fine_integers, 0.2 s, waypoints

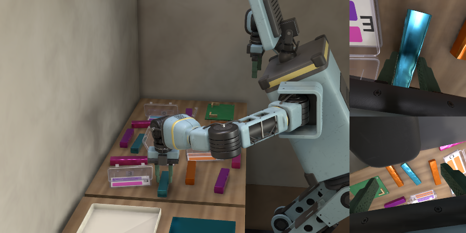R 259 -149 323, 0 0 -100, 0 100 0, 110. L 507 364 35, -1 0 -100, -98 -21 1, 35. Base. Camera -27 1970 950, 27 -89 -37, -96 -29 0
25905,-14919,32288,0,31414,7,11000,50658,36449,3492,24326,-19737,-154,3456,0,0,0

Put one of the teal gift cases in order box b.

25906,-14922,32290,1,31413,9,11000,50651,36133,4792,24323,-19733,-159,3229,0,0,0
